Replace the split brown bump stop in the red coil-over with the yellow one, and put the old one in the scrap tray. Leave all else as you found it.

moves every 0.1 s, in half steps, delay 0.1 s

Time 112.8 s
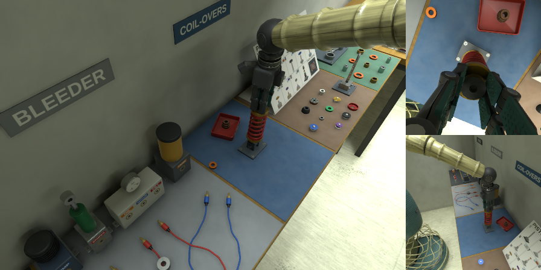C548 R547651421500600500551500586028e603543328

hold
hold
hold
hold
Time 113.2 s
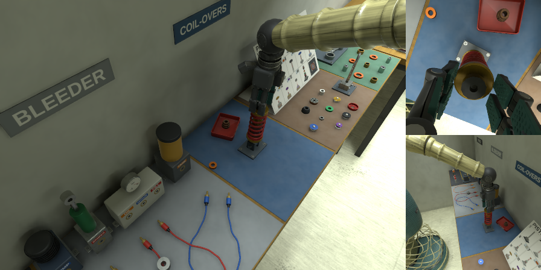C548 R547651421500600500553500585050e603543328

hold
R499492499500500500505
R499476499
R500456500500498500515
R500438500501494501500
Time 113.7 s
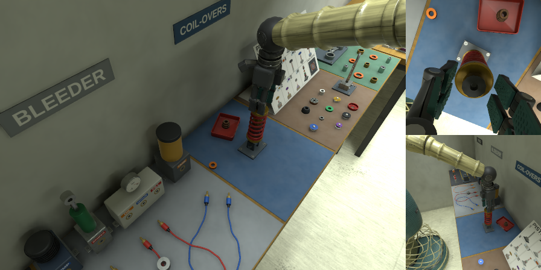C548 R547647421500600500553500585059e604542326

R501440499504490504500
R503462497506488505500
R503480497507484504505
R501488499509480505500
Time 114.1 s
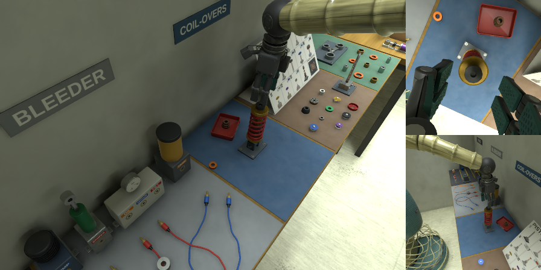C548 R547637421497600503546499589068e609538323

R501486496510476507504
R503482494513472509500e545478493
R504482496516470509503e552476494
R506482497516470509500
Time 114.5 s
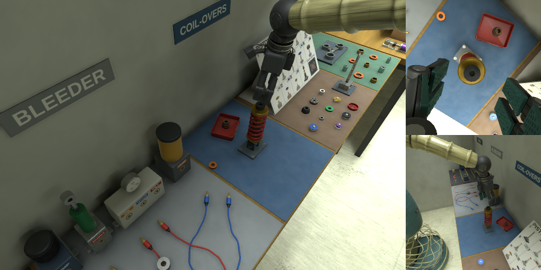C548 R548634420490599511528492596077e618534321

R504482496517468508503
R503482494519468506500
R504480496519470506504
R504480496519470506500
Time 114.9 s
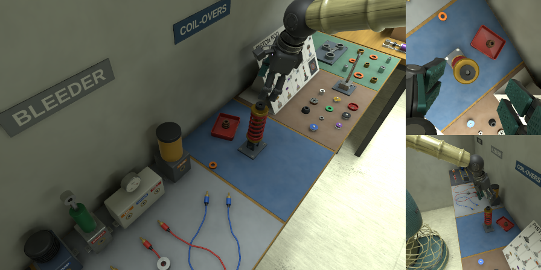C548 R549630419480596521505480598084e629529319

R504482496520470505503
R503484494519474504500
R501486496514480502500
R501490499510486501500
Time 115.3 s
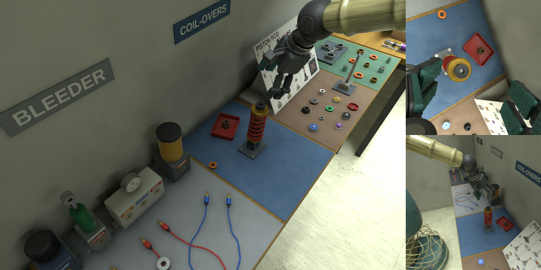C548 R549627418472591529486466593088e637526317

R501494499507492501500
hold
hold
hold
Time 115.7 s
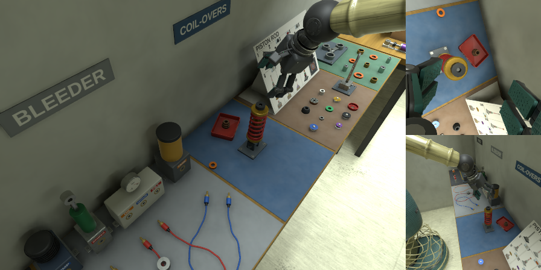C548 R550625418470590532482462591088e639526317

hold
R500500500
hold
hold
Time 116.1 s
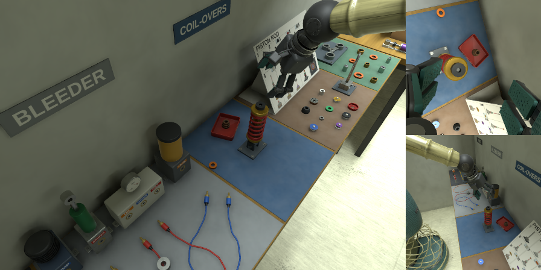C548 R550626418470590531482462591088e639526317

hold
hold
hold
hold
